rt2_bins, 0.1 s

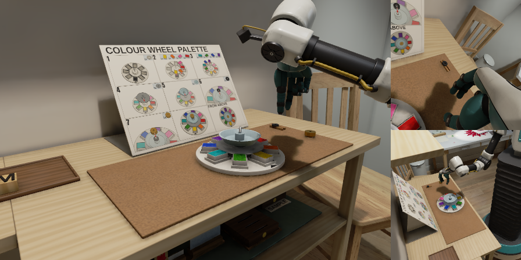R 412 -419 113, 3 -3 -100, 0 -100 3, 35, tips 16 22 124, 24 71 125, 6 71 125, -10 40 66, -22 39 59. Base. Camera 307 279 256, 43 -86 -29, -89 -45 -1

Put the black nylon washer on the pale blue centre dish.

0 128 128 128 128 128 128 163 128 128 128 128 128 128 128 128 128 128 128 128 128 128 128 125 123 128
